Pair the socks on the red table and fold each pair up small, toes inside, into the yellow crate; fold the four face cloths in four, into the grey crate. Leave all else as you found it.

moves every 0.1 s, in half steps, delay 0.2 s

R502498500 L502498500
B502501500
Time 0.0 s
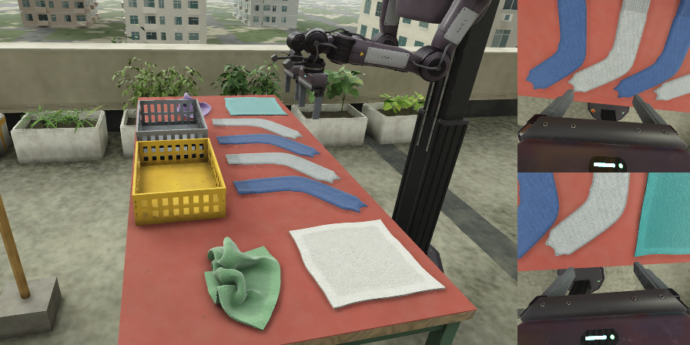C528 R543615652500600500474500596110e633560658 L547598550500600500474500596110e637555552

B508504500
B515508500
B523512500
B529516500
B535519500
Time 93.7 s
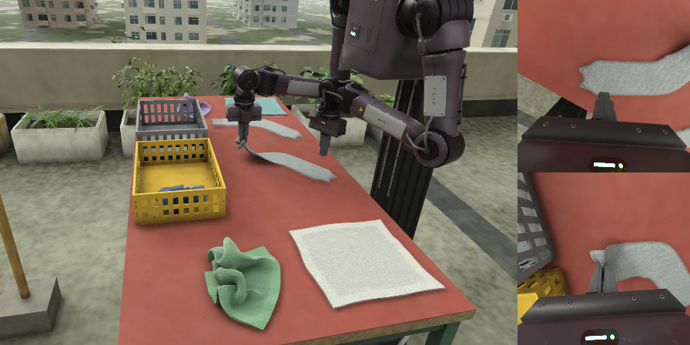C528 R495631558500600500598500522003e577591594 L561630538500600501431500572000e616588468

hold
hold
R500500498
hold
R502498500
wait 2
R502496500 L502496500
R502486500e497488497 L502486500e499488502
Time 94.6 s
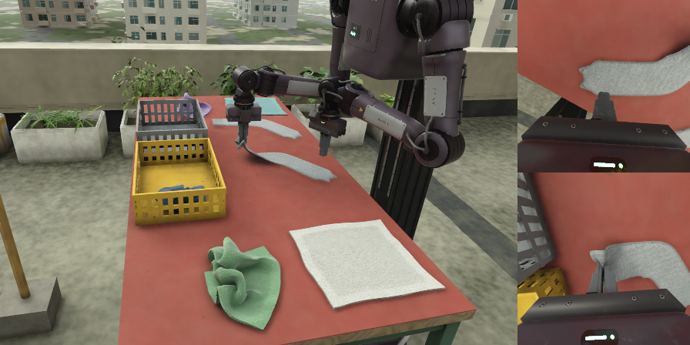C528 R495631558500600500598500522003e577591594 L561630538500600501431500572000e616588468

R500470500e497470497 L502470500e499470502
R500456500e496460499 L502458500e499460502
R502450500e496458499 L502450500e499460502
R504450501e498460499 L502450501e499460502
R502456501e498460499 L502458501e499460502
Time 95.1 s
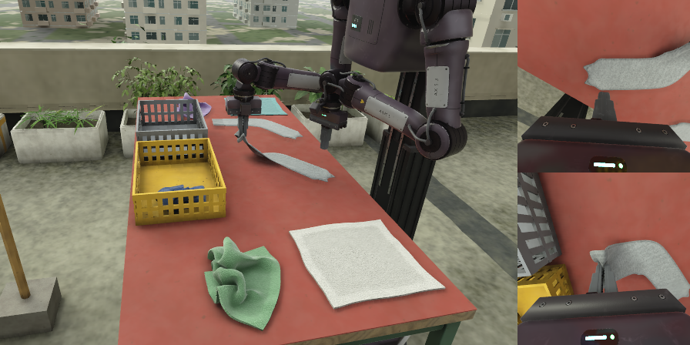C528 R495623558500600500598500522003e577585593 L561623538500600501431500572000e616583467

R502466500e498460499 L502468500e502460501
R502480500e500468500 L502482500e504468501
Le502486501
hold
hold
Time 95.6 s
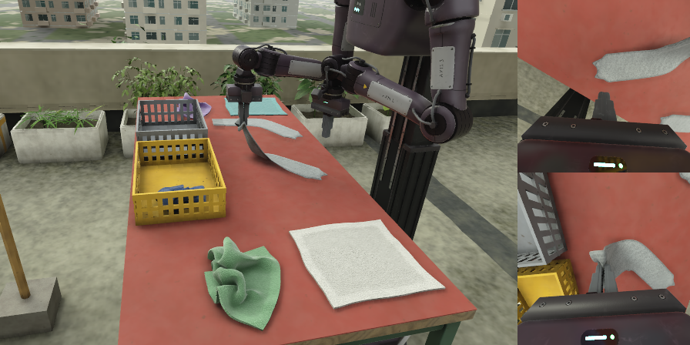C528 R495614558500600500598500522003e577575593 L561614538500600501431500573000e616572468

hold
L500500500500500500510
L498514499498496500500
L493532496498492500532
L485548495500490500500
L482560494500486500540
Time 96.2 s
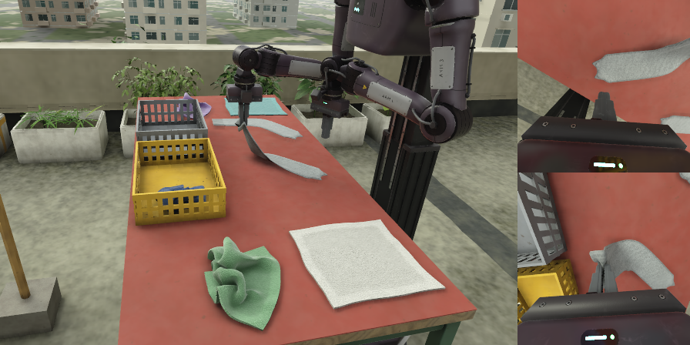C528 R495614558500600500598500522003e577575593 L561615538500600500430500572000e616572468

L482560494500482502530
L484558493500484502500
L484562493500486500500
L484566491500488500500
R502500500 L490556494
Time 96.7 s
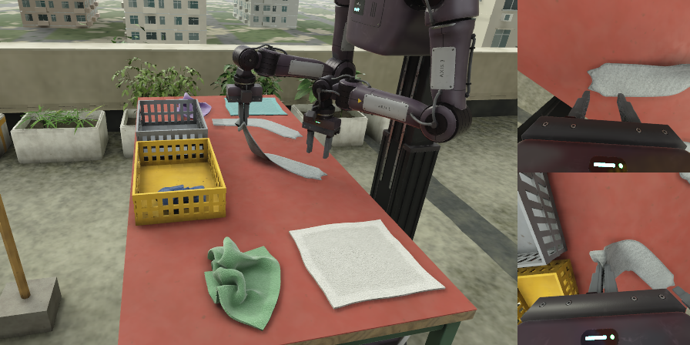C528 R495614558500600500598500522003e577575593 L556631537500600500421500562051e617572471

L498540500500498502500
L500520500
L502504500
hold
hold
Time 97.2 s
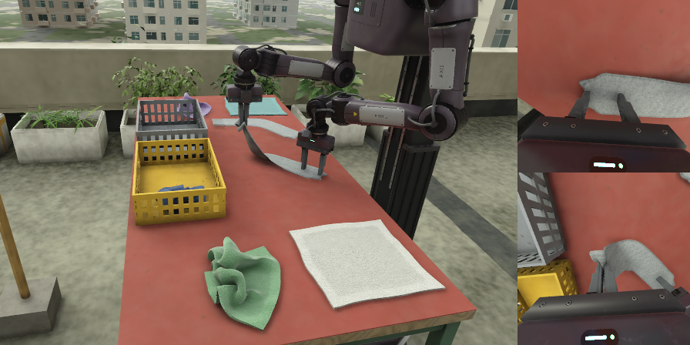C528 R495615558500600500598500522003e577575593 L553644536500600500418500557051e618573475

hold
L502500500
L502502500
L502504500
hold
L502502500
L502502500
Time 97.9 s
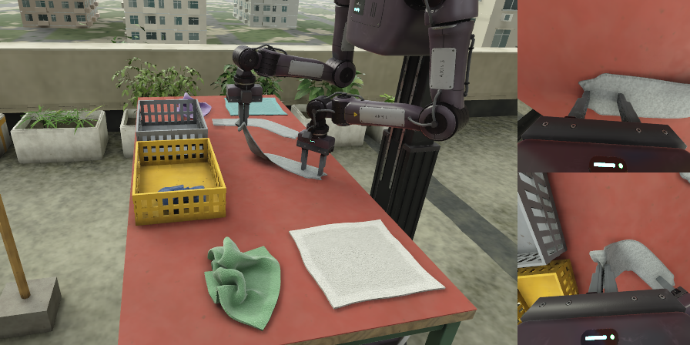C528 R495615558500600500598500522003e577575593 L553645536500600500418500557051e618573475

L502502500
L502504500
hold
L502504500
hold
hold
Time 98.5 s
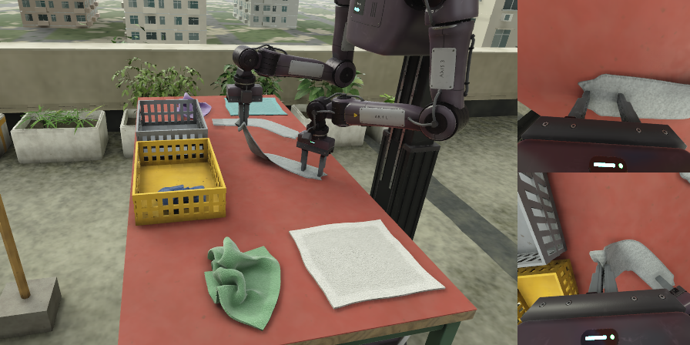C528 R495615558500600500598500522003e577575593 L553645536500600500418500557051e618573476

L502506500498500500490
L502506500498500500490
L502504500500500500490
hold
L502506500
hold
L502506500500500498496
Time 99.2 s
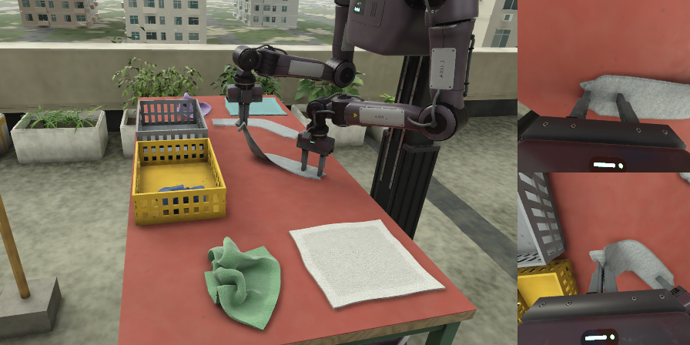C528 R495615558500600500598500522003e577575593 L553645536499600500418500557041e618573475

hold
L500504500500500500492
L499506502
L497506503500500500494
L497504503
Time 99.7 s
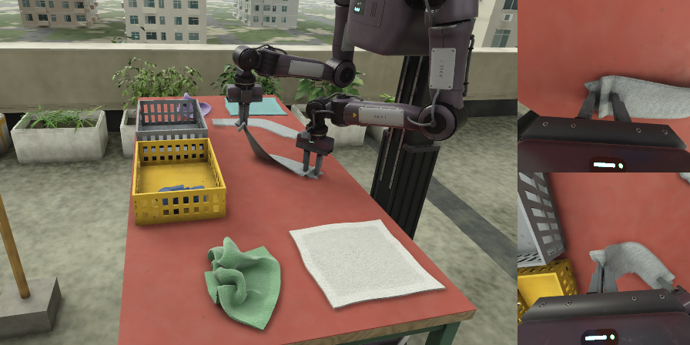C528 R495615558500600500598500522003e577575593 L553645536500600500418500557029e618573476

L499504502498500500494
L499506502
L499506502500500498493
L497506503
L499506502500500500497
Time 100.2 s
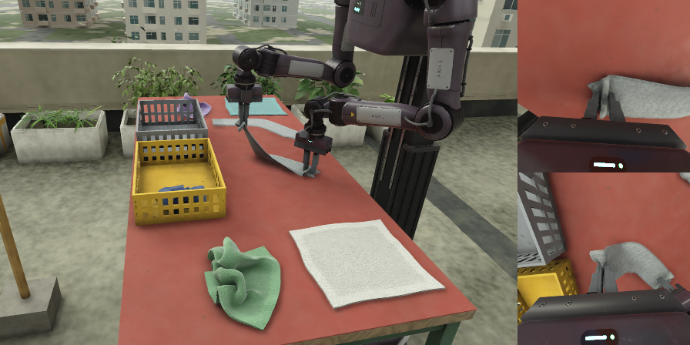C528 R495615558500600500598500522003e577575593 L551645537499600500418500557017e616573477

L497504503
L498504500500500500495
L497504503
L497506503
L497506503
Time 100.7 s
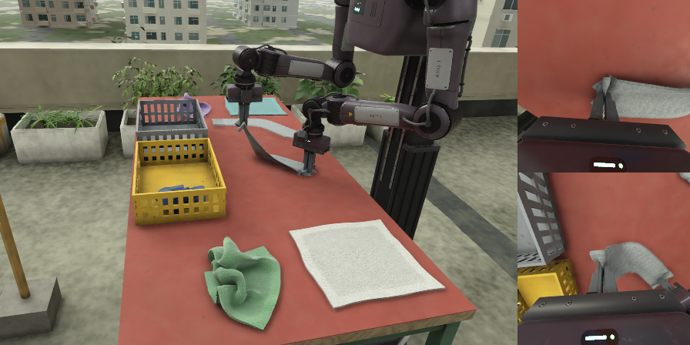C528 R495615558500600500598500522003e577575593 L550645538500600500418500557003e616574478

L497504503
L498506500
hold
hold
R502498500 L502490500500502500500
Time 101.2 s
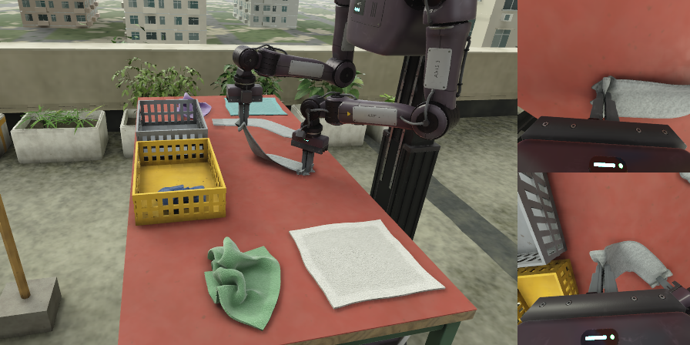C528 R495615558500600500598500522003e577575593 L549645538500600500418500557003e615574479

R502496501 L504472499500504500500
R505492503 L504452501500506500500
R507490504502500500500 L508436500498508500500
R510490506502502500500 L515430503498512500500
R510492506 L524434505500514500500
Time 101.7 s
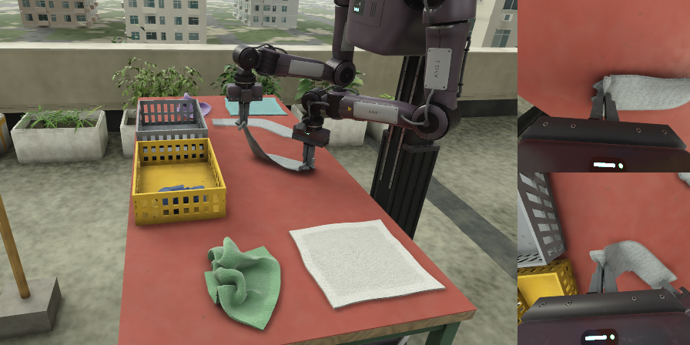C528 R495614559500600500598500522003e577575593 L549638539500600500420500560003e615574477

R510492506 L532438507500514500500
R510492506 L539442508500514500500
R508490506500502500500 L541442507500512498500
R508490506 L541446507500510498500
R507494504 L534456506500510500500
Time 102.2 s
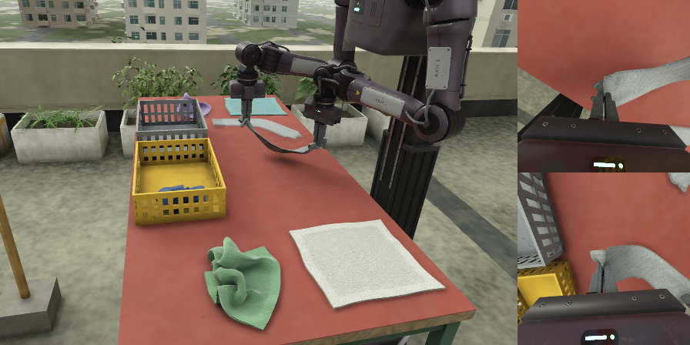C528 R497612560501600500598499521003e579575595 L557620540499600500428500569003e613573470

R505496505 L526470504
R505496503 L513484503500504500500
hold
hold
hold
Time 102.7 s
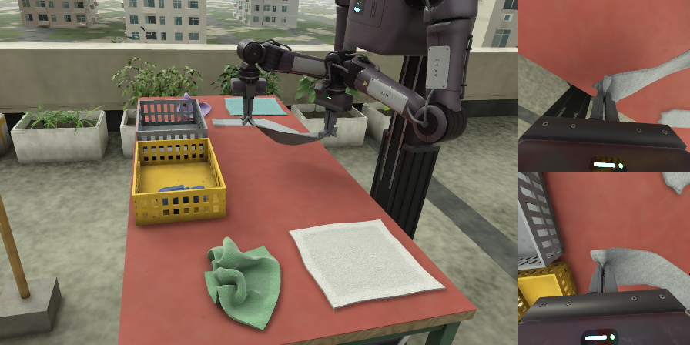C528 R498610561501600500598499520003e580575595 L563611541499600500433500574003e612572467

hold
B500495500
B500488500
B500480500
B500472500
B500465500
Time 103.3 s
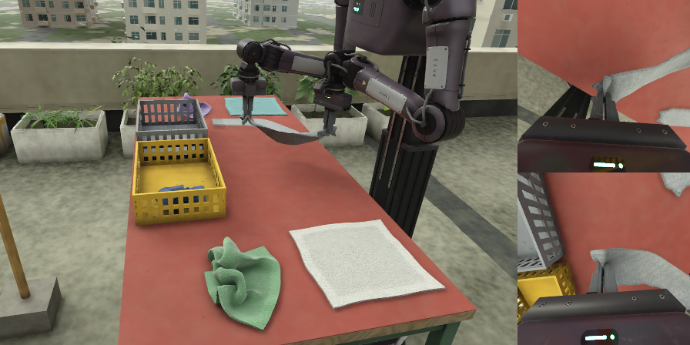C528 R498610564501600501598499520003e579575597 L563611544499600500433499574003e611572469

B500458500
R500500502 B500453500
B500449500
B500445500
B500441499
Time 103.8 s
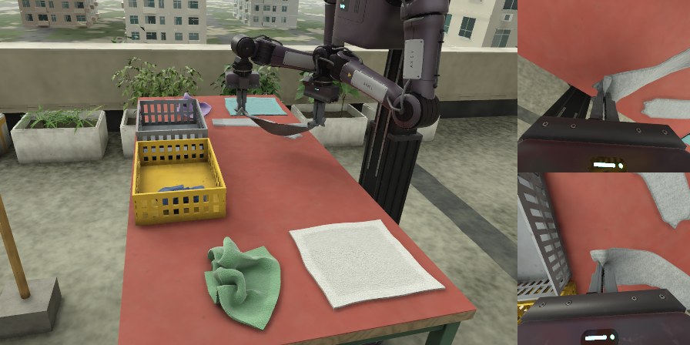C528 R492610586501600501598499520003e574575617 L557611566499600500433500574003e606572489

B500439499
B500438500
B500438500
B500438500
B500440500
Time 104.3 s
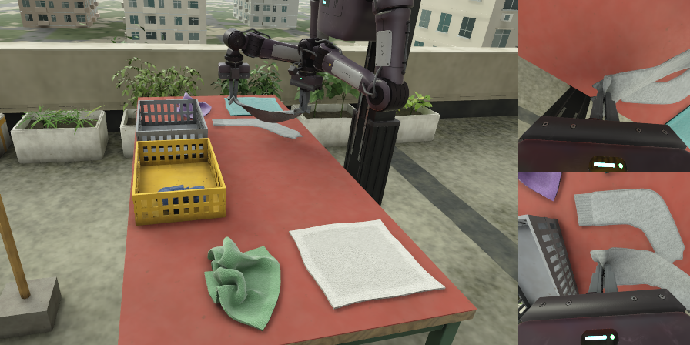C528 R483610619501600500598499520003e565575649 L548611598500600500433500574003e597572521

B500443500
B500448500
L503498497 B500452500
B500457500
B500464500
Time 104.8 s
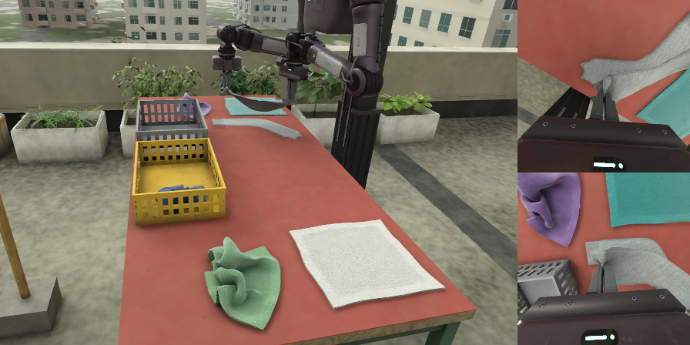C528 R475610647501600500598499520003e557575680 L540611627500600500433500574003e589572552

B500471500
B500478500
B500485500
L503500497 B500493500
hold
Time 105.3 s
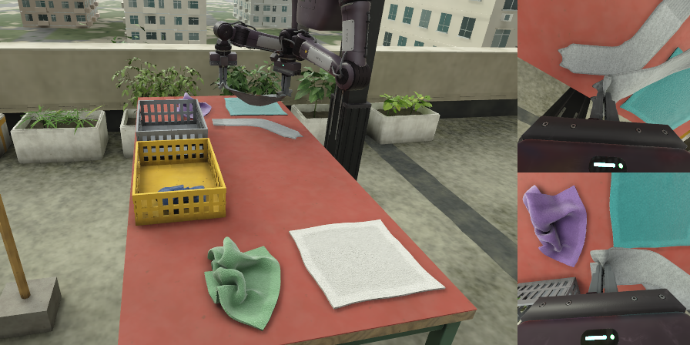C528 R470610666501600500598499520003e552575698 L535611646500600500433500574003e584572570

hold
hold
hold
hold
hold
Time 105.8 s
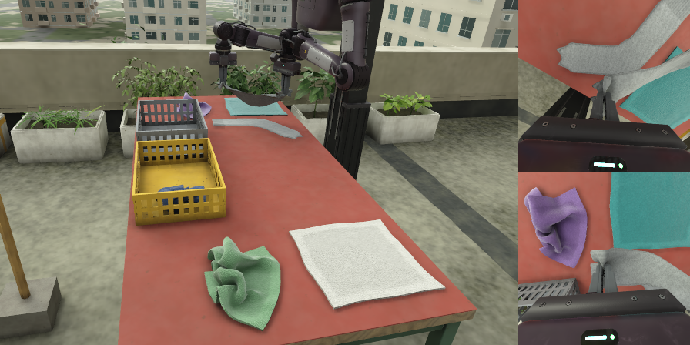C528 R470610666501600501598499520003e551575700 L535611646499600500433500574003e583572572

hold
hold
hold
hold
hold
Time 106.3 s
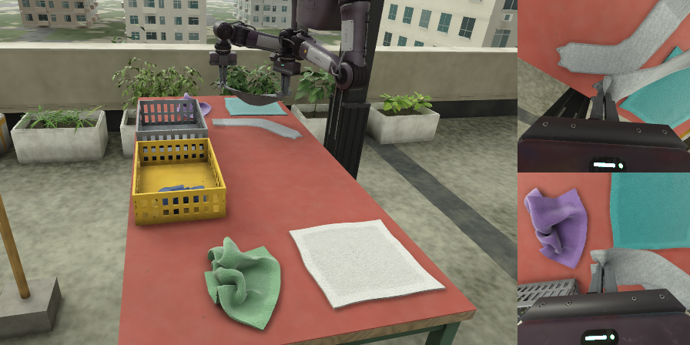C528 R470610666501600500598499520003e551575700 L535611646499600500433500574003e583572572

hold
R507506504 L509506504
R514514509 L518514506
R524526513 L527524510
R526534515 L531530511
R523540509 L527536508
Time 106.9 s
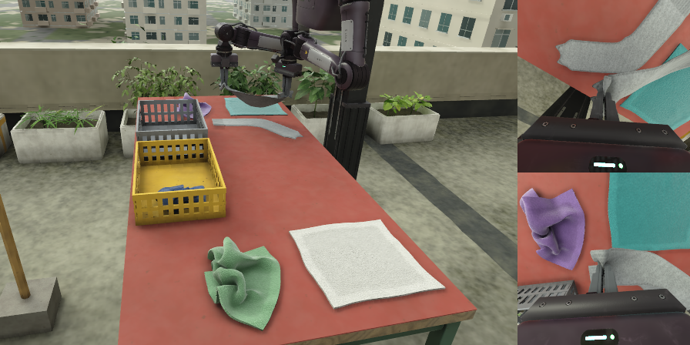C528 R471613668501600500598499520003e553574701 L537613647499600500433500574003e583572571

R516542500499502502500 L518540500
R509538484 L510538483501500498500
R505532468500500500500 L505532468
R503526458 L503528458
R502524456 L502526456
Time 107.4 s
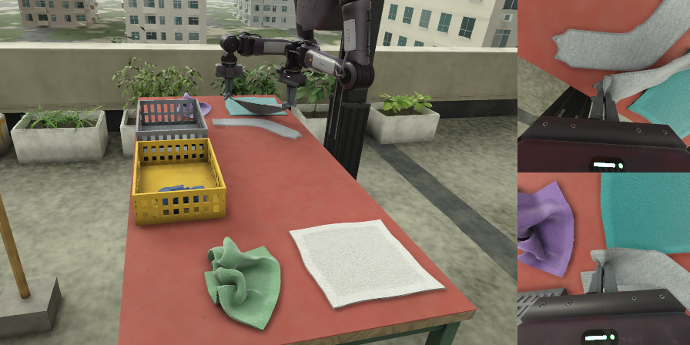C528 R476624667500600500598500519003e559574703 L542624646500600500433500574003e586571569

R498524457 L500524457
R496524458 L498524457
R494524458 L495524460
R495524460 L493526461
R493524461 L493526461
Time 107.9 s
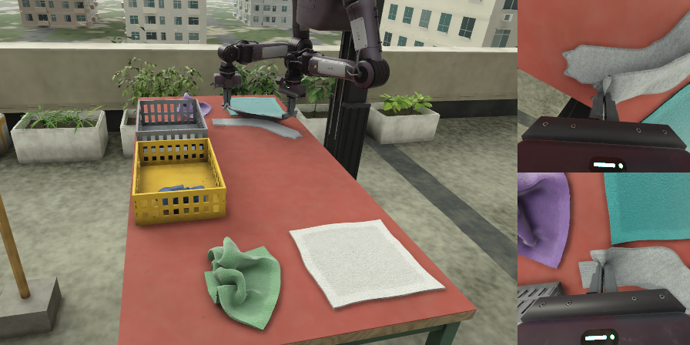C528 R475631655500600500598500520003e553574702 L542631634501600500433500574003e596568564

R493526461 L493528461
R494532466 L494532466
R496534474 L496536474
R497530486 L497532486
R499524496 L500524498
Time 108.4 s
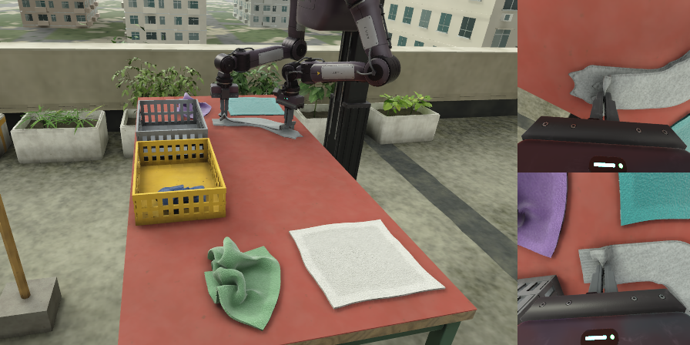C528 R473640645500600500598500520003e546575697 L539639624501600500433500574003e605565566

R502512501 L502512501
R502502501
hold
hold
L500500502
hold
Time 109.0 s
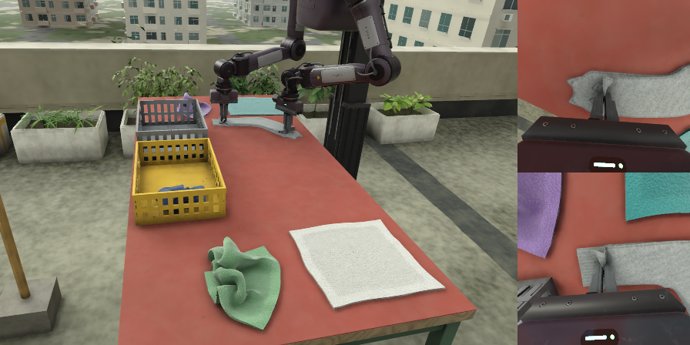C528 R472644644500600500598500520003e545575696 L539644623500600500433500574003e606565568

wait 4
R502500501500500500510 L502500500498500500510
R500502502500500500511 L502502500499500502513
R498502500 L503502497
R496500499500500500518 L505500495500500500521
R494498499 L507500494
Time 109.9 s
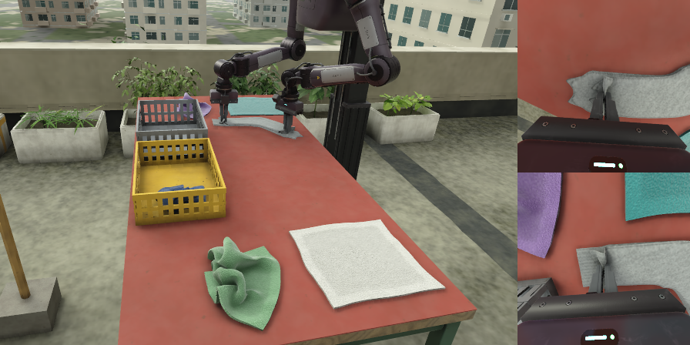C528 R472644644500600500598500520003e545575696 L539644623500600500433500574003e605565567

R494498499500500500507 L507500496500500500517
R494500499 L507500496
R496500499500500500507 L507498494500500500508
R494498499 L509498494
R494498501498500500507 L507500494500500500508
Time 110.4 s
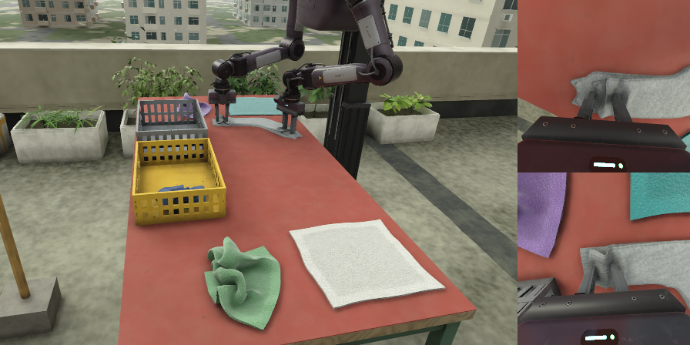C528 R470644643500600500598500520028e543574694 L540644621500600500433500574032e607564566

R494500499 L507500494
R496500499 L507498496
R494498499 L507500496
R494498499 L507500494
hold
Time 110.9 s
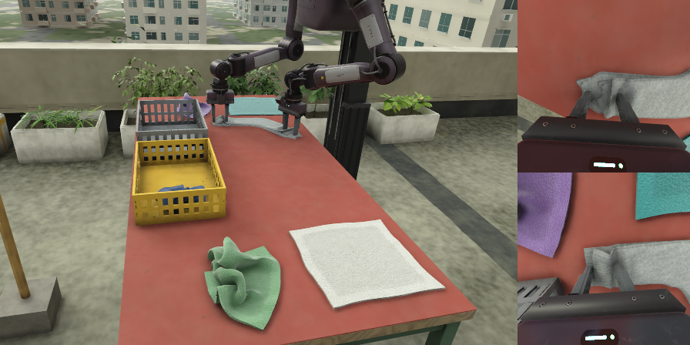C528 R469644643500600499598500520042e542574693 L542644620500600500433500574048e609563566

hold
hold
R502480501
R502458508502500501500
R500440525
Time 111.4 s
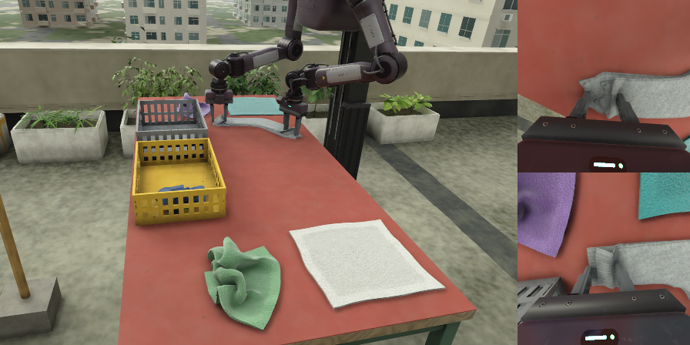C528 R468644643500600499598500520042e541574693 L543644619500600500433500574048e610562565

R500434545504500501500
R501444567504500501500
R501462584504500501497
R498472591504500501497
R493478594504500501500
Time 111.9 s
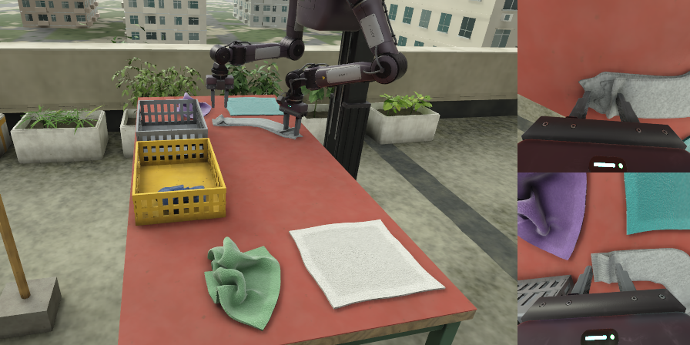C528 R467630652499600502598501520042e545575699 L543644619500600500433500574048e610562565

R487484593504500501500
R480490593504500501500
R476492592504500501500
R476494592506500501500
R476496592506500501500
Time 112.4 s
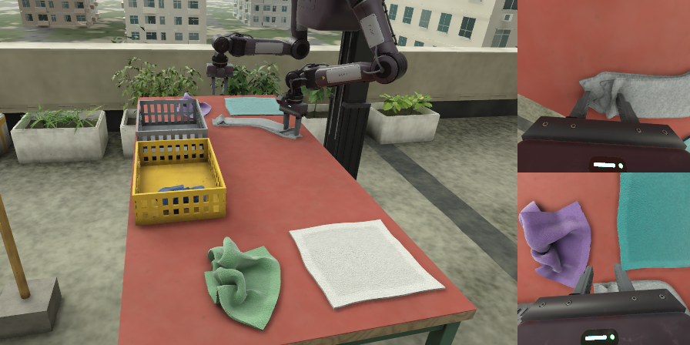C528 R464624677498600506598501520039e551574705 L543644619500600500433500574048e610562565

R477496589504500501500
R482496572502500501500
R487498550502500501500
R494498526
hold
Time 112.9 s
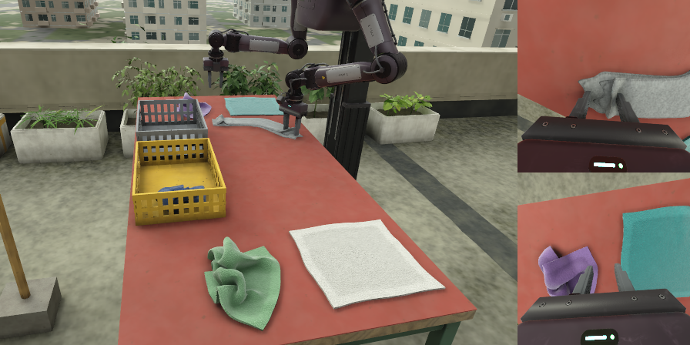C528 R458623701497600509598501520039e549574706 L543644619500600500433500574048e610562565

hold
hold
hold
hold
hold
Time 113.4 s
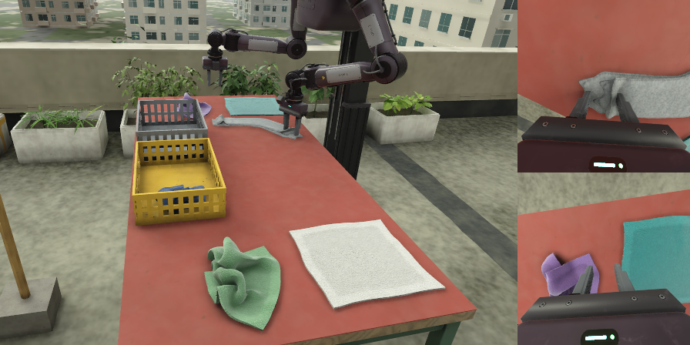C528 R457623705497599510598501520039e549574706 L543644619500600500433500574048e610562565

hold
L502502500
L502504500
L502506500
L502508500
L502508500
hold
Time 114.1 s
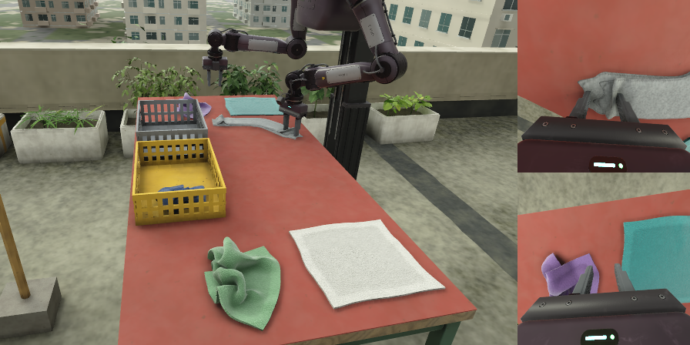C528 R457623705497599510598501520039e549574706 L542645619500600500433500574048e610562565

hold
L504506499
R502498500
hold
L504506499498500499492
hold
L502506500500500498492
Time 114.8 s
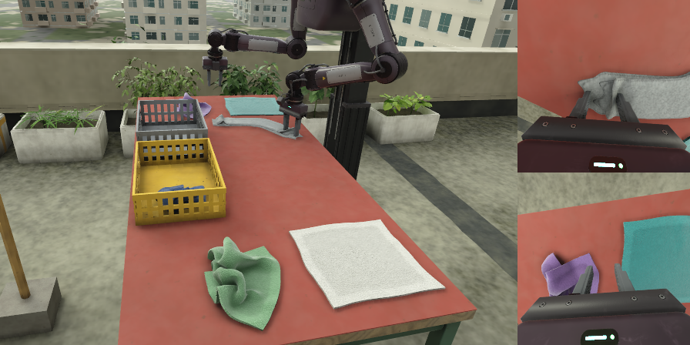C528 R457623704497599510598501520039e549574706 L542645619499600500432499574048e610562566

hold
L505506497498500499500
L505506497
L504506499498500499494
hold
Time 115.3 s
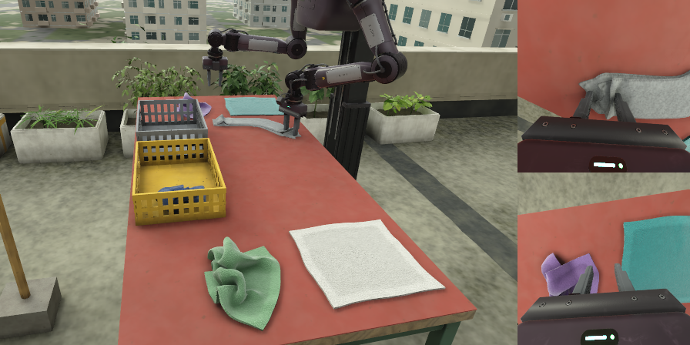C528 R457623705497599510598501520039e549574706 L542645619499600500432499574040e610563566

L502506501500500500490
L500506502
L500506502498500499490
L499506502
L500506502498500499497
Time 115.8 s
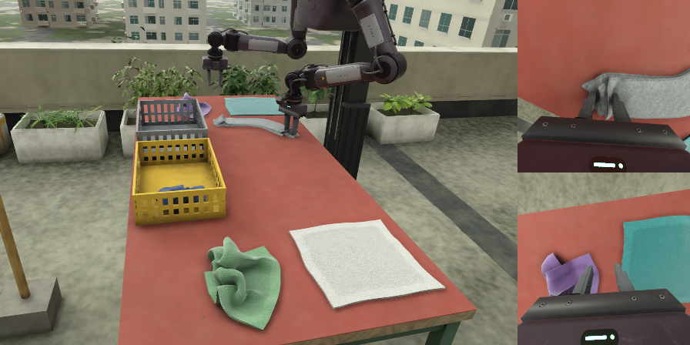C528 R457623704497599510598501520039e549574706 L542645620499600501432499574030e610563566

L500506502
L500506502500500498493
L499506504
L499506502500500500497
L499506504
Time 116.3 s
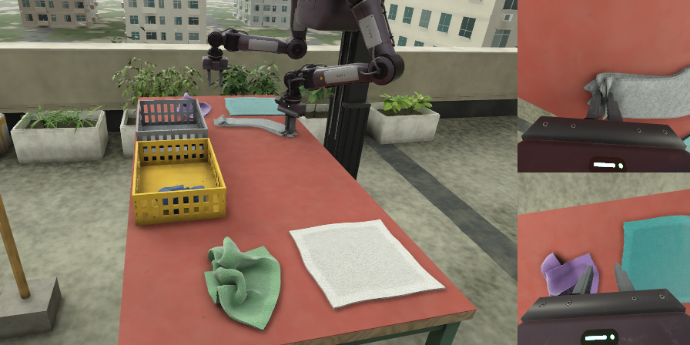C528 R457623704497599510598501520039e549574706 L541645621499600500432500574010e608564566

L499506504
hold
L499506502
L497506505
hold
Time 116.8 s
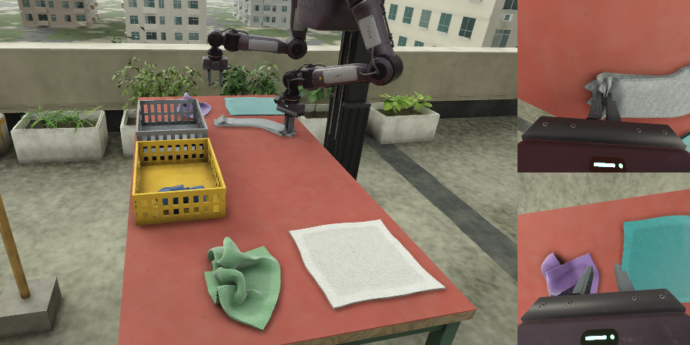C528 R457623704497599510598501520039e549574706 L540645622499600500432499574007e607564567

hold
hold
hold
L500494500498498500500
L499480502498496499500
L493464504500492500500
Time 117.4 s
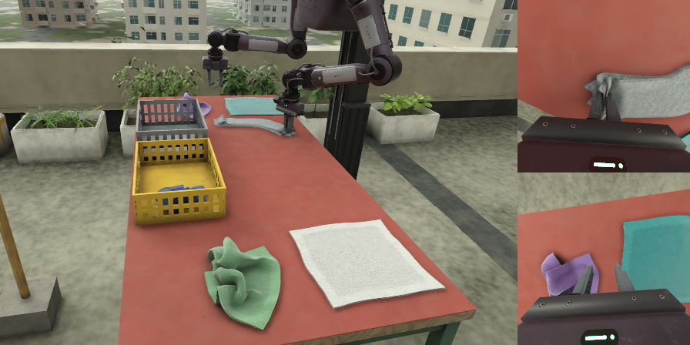C528 R457623704497599510598501520039e549574706 L540645622499600500432499574007e607565567

L489454507500490500500
L483452508499488502500
L476454512499484502500
L470458513499484502500
L467462516497484505500
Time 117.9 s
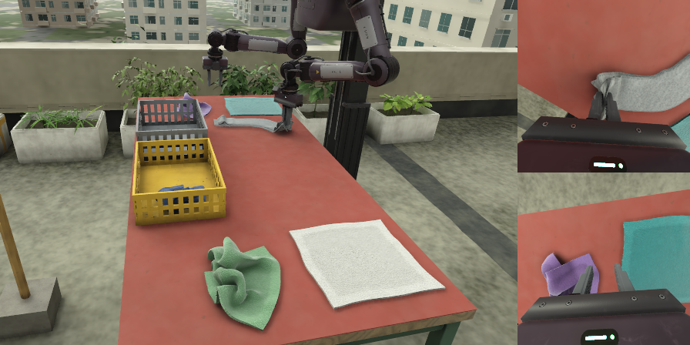C528 R457623705497599510598501520039e549574706 L537635624499600499427500568007e603565565

L463468519497482505500
L461472519497482505500
L459476520499482504500
L457480518499482504500
L465486516499486504500
